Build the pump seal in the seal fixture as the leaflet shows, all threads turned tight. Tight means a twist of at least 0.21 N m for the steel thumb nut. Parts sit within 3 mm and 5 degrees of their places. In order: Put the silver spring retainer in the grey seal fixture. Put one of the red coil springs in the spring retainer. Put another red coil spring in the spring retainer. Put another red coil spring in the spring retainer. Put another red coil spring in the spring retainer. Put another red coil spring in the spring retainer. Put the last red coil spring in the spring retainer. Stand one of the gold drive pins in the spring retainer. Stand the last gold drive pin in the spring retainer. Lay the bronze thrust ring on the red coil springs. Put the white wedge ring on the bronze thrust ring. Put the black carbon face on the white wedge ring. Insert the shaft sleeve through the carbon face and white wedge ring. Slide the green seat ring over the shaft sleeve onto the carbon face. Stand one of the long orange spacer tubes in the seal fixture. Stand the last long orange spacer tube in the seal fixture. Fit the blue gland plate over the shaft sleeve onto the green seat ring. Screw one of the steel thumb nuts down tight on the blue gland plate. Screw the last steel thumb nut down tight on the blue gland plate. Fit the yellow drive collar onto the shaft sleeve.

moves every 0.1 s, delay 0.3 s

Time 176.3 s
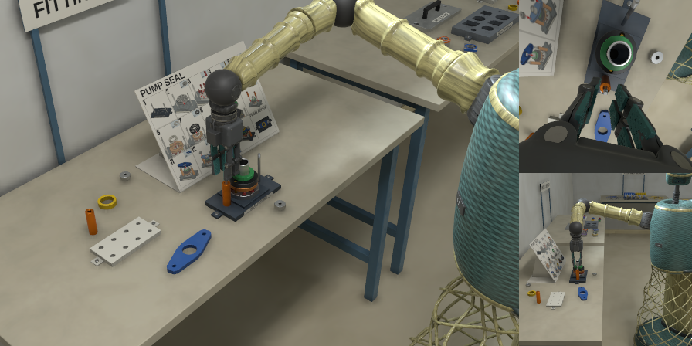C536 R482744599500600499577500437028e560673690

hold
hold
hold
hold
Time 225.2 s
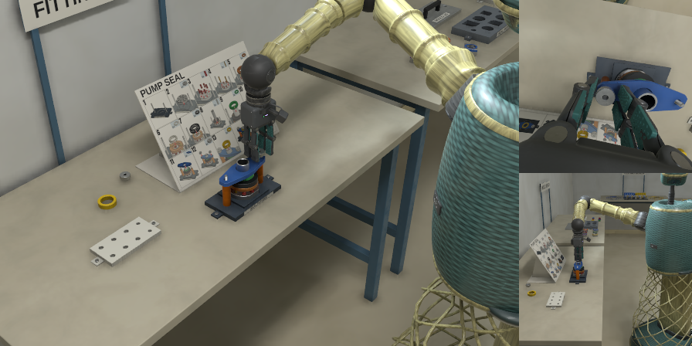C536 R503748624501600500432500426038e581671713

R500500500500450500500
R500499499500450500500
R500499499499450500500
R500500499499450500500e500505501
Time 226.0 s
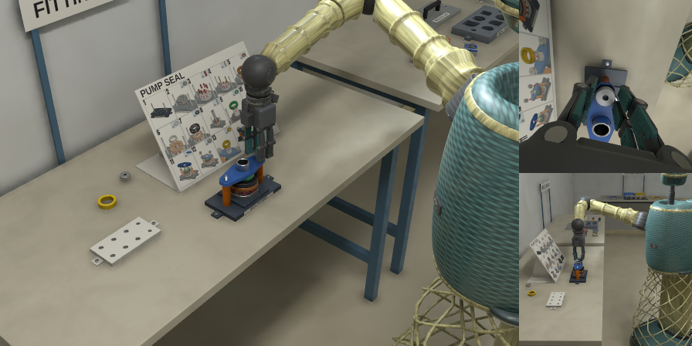C536 R503748624501600500571499430038e581674713

R500500499499450500500
R500500500499450500500
R501500500500450500500
R501499499500450500500
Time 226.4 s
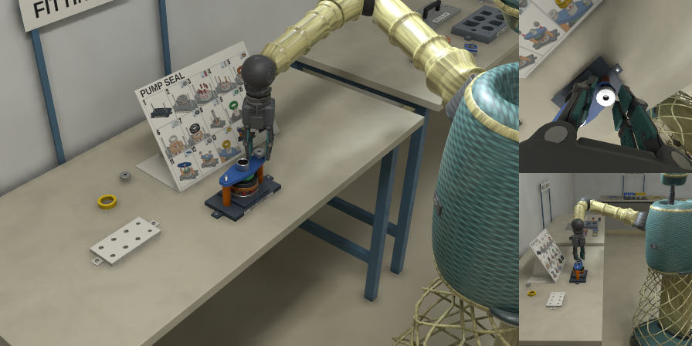C536 R503748624501600500600499499038e581675714

R500499499500450500500e500503501
R500500500500450500500
R500500500500450500500
R500500499500450500500
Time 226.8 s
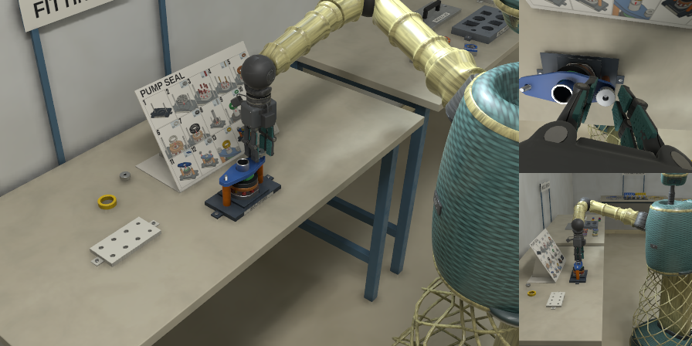C536 R503748624501600500566500575038e581676714

R500500499500450500500e499506501
R500500499500453500500
R500500500499471500500
R501500499500490500500
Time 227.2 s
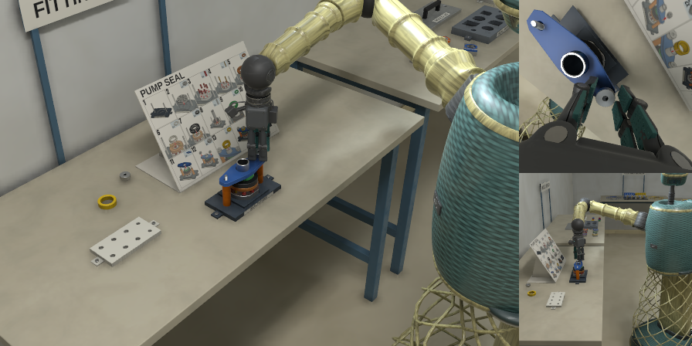C536 R503748624501600500495500600038e581677714

R501499499
hold
R500500500500501500487
R500500500500504500500
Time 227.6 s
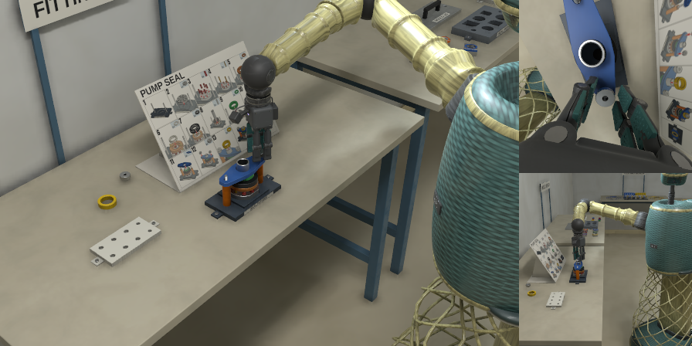C536 R503748624501600500469500595038e581678714

R500500499500511500500
R500499499500527500500
R500499499500540500500
R500499499500535500496
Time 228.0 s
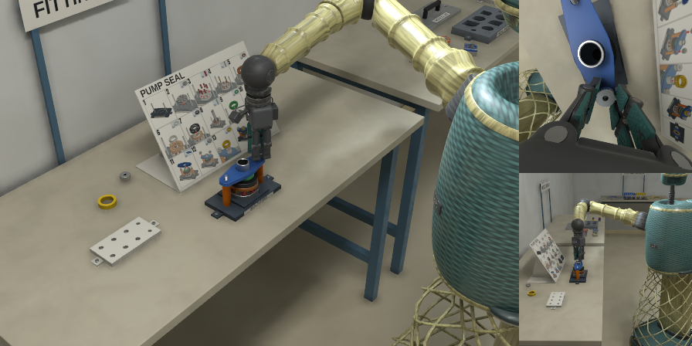C536 R503748624501600500474500596028e581678714

R500499499500523500500
R500499499500518500500
R500499499500517500500
R500499499500516500500
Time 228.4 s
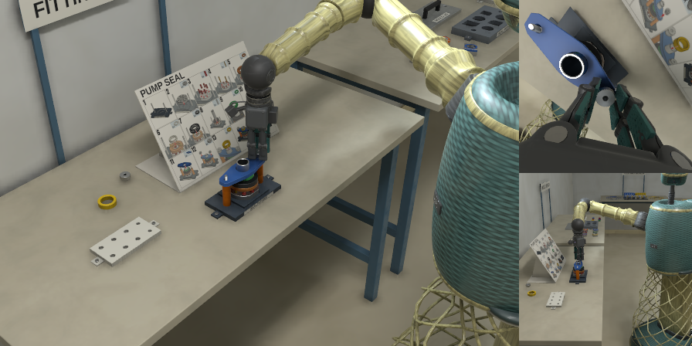C536 R503748624501600500522500598027e581677714

R500499499500519500500
R500499499501531500500e499502500
R500499499501541500500
R500499499500535500500
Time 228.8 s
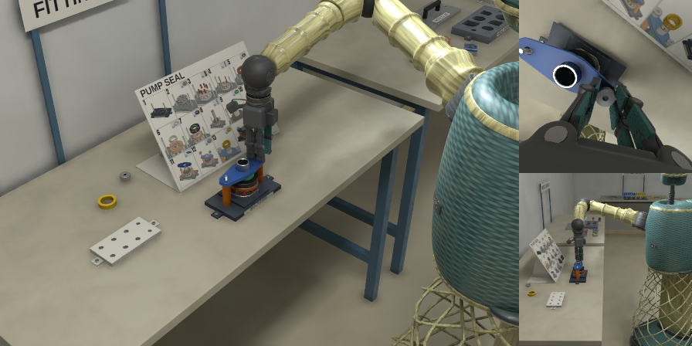C536 R503748624501600499547500588027e581676714

R500499499500524500500
R500499499500518500500
R500499499500516500500
R500499499500516500500
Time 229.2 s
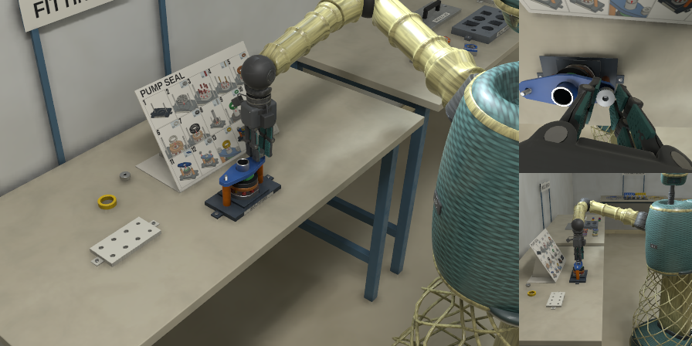C536 R503748624501600500586500551027e581676714

R500499499500518500500
R500499499500529500500
R500500499501543500500
R500500499501549500500e499498499
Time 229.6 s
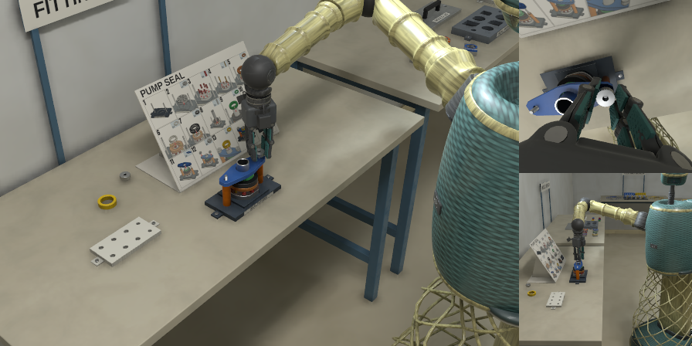C536 R503748624501600499596499527027e581675714

R500500499500550500500
R500500499500550500500
R500500499500551500500e500499500
R500500499500551500500
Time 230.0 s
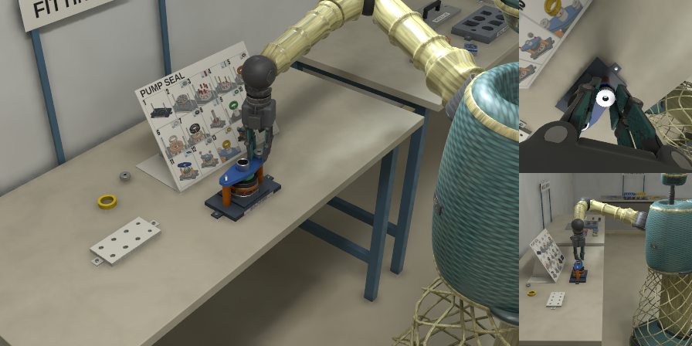C536 R503748624501600500595499468027e581674714

R500500499501551500500
R500500499501551500500
R500500499500549500500e500500500
R500500499500538500500
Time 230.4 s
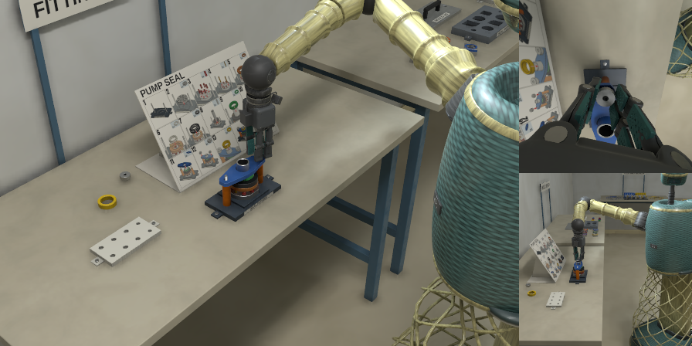C536 R503748624501600500536500407027e581673713

R500500499501524500500
R500499499501518500500
R500499499500517500500
R500499499500517500500
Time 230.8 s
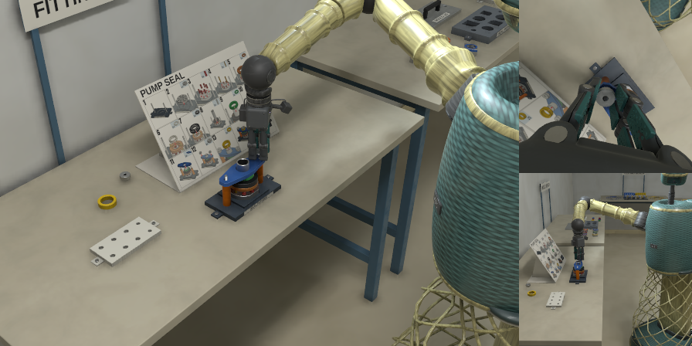C536 R503748624501600500483500402027e581673713

R500499499500518500500
R500499499500529500500
R500500499501543500500e499501500
R500500499501549500500
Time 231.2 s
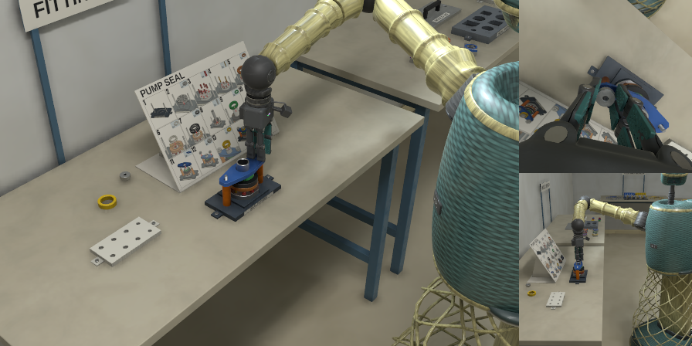C536 R503748624501600500457500410027e581672713

R500500499500549500500
R500500499500538500500
R500499499500525500500
R500499499500518500500
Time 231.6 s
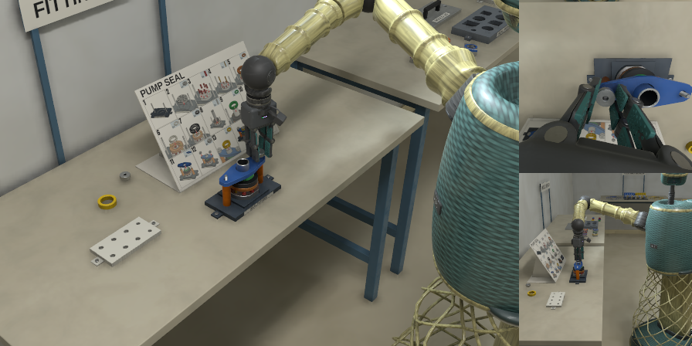C536 R503748624501600500408501461027e581671713

R500499499500516500500
R500499499500516500500
R500499499500516500500
R500499499500511500500
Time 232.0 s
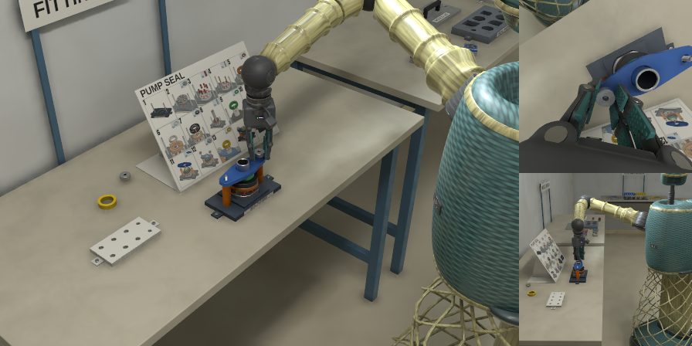C536 R503748624501600500400501493027e581670713

hold
hold
R500499499500496500510
R500499499500489500500
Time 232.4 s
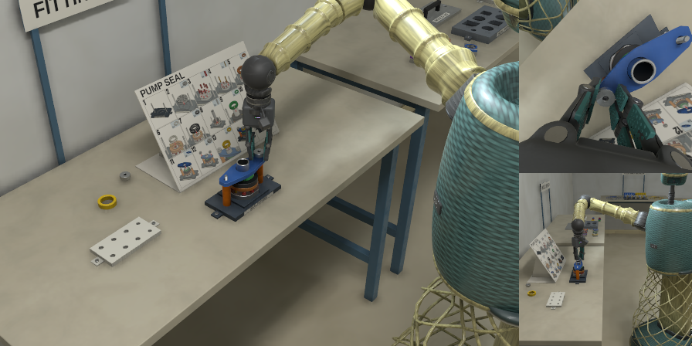C536 R503748624501600500400501509027e581670713

R500500499500473500500
R500500500500458500500e499504500
R500500500500451500500
R501500500500449500500
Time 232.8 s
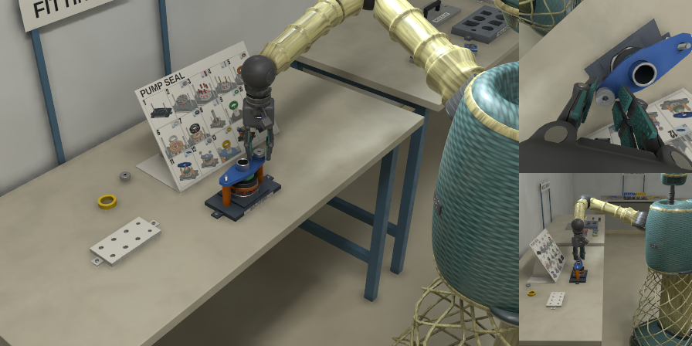C536 R503748624501600500400501496037e581670713

R501500499500449500500e500505501
R500500499500449500500
R500500500500449500500
R500499500500449500500
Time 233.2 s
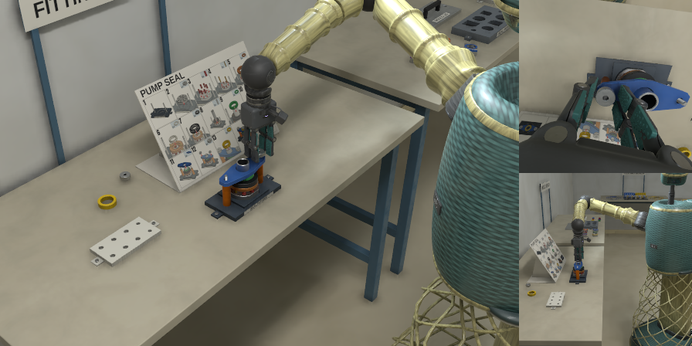C536 R503748624501600500437501423037e581672713

R500499499499449500500
R500500499499449500500e500505501
R500500499500449500500
R500500500500450500500
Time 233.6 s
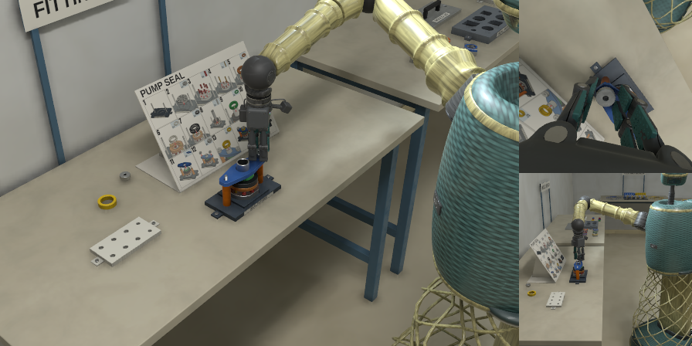C536 R503748624500600500500500400037e581672713

R500499499500450500500e500504501
R500499499500449500500
R500500500500449500500
R500500500499449500500
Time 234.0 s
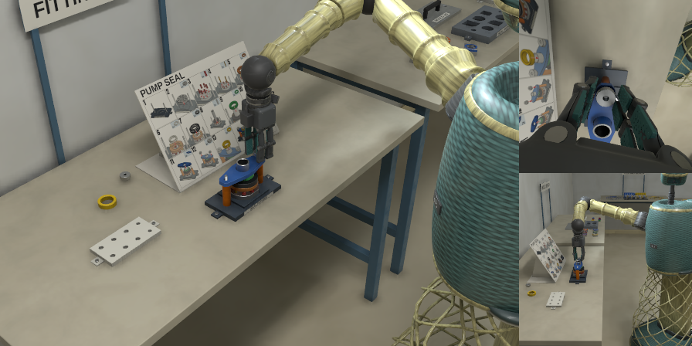C536 R503748624501600500570499429037e581673713

R501500499499450500500
R501500499500450500500e500504501
R500500499500449500500
R500500500500449500500
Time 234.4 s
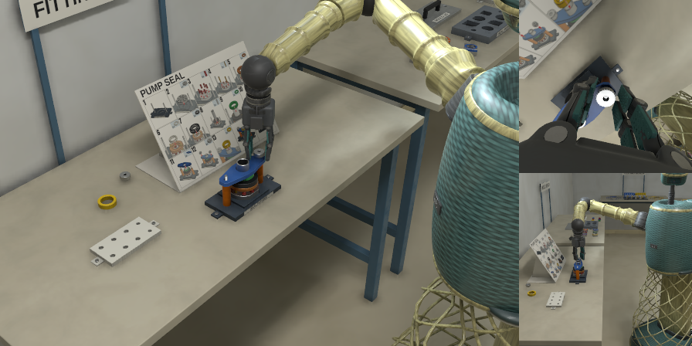C536 R503748624501600499600499508037e581675714

R500499500500449500500
R500499499500449500500e499503500
R500499499500450500500
R500500500500450500500
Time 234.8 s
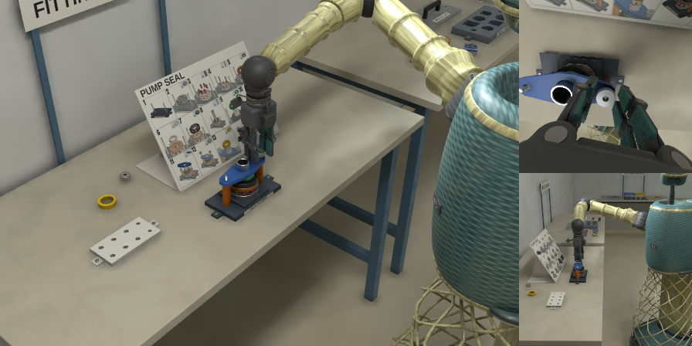C536 R503749624501600500572500569037e581676714

R500500499499449500500
R501500499499452500500
R501500499500471500500e500504501
R500499500501490500500
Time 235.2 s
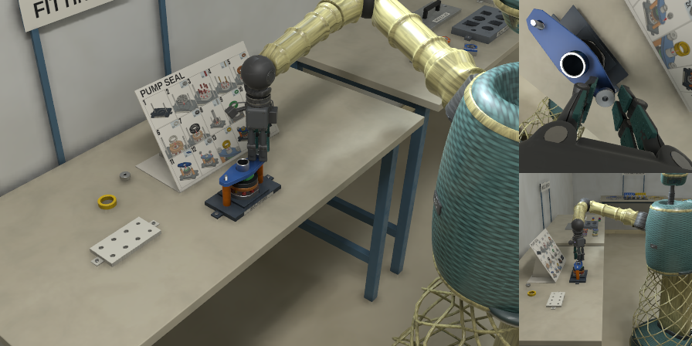C536 R503748624501600499493501600037e581677714

hold
R500500499
hold
hold
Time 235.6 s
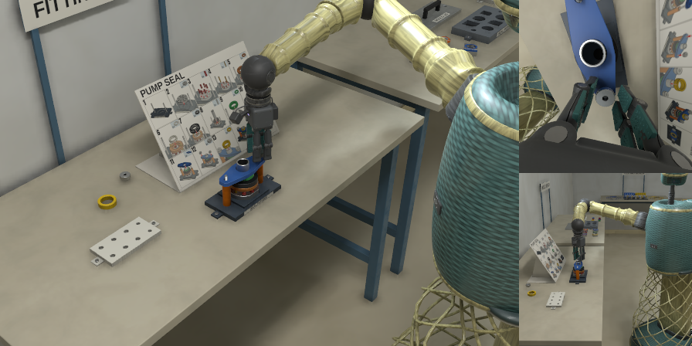C536 R503748624501600500467500594037e581678714

R500500499500504500488
R500499499500511500500
R500499500500527500500
R501499499500543500496
R501499499500550500500
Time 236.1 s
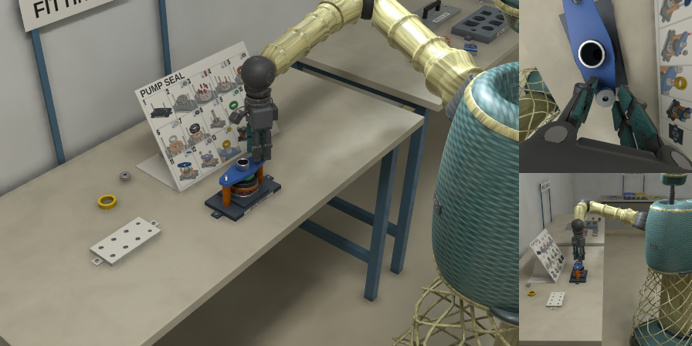C536 R503749624501600500472500596030e581677714

R501499499500550500500e501499500
R501499499501550500500
R500499499501549500500
R500499499500537500500
